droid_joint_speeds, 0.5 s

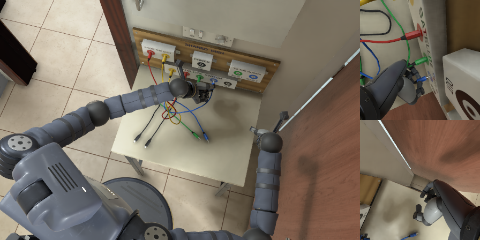R joints 49 53 -49 87 63 -76 111, 612 -319 134, 22 66 -72, 26 -75 -61, 11, tips 18 29 106, 18 65 108, 6 44 74, -10 41 66, -22 40 59. L joints 48 -1 -49 58 30 -56 171, 702 -85 90, 68 -68 -27, 6 -31 95, 0, tips 17 -39 106, 18 -59 109, 7 -45 63, -10 -43 55, -22 -42 51. Torso joints 701. Base. Camera 149 -267 1368, 26 17 -95, 54 -84 0

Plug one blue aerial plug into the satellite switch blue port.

[0.00, 0.00, 0.00, 0.01, 0.00, 0.00, 0.00, 0.88, 0.000, 0.000, 0.000, 0.000, 0.000, 0.000, 0.000, 0.000, 0.000, 0.000, 0.000, 0.000, 0.000, 0.000, 0.000, -0.06, 0.03, -0.01, 0.13, -0.05, -0.05, 0.06, 1.00, 0.000, 0.000, 0.000, 0.000, 0.000, 0.000, 0.000, 0.000, 0.000, 0.000, 0.000, 0.000, 0.000, 0.000, 0.000, 0.000, 0.000, 0.000, 0.000]
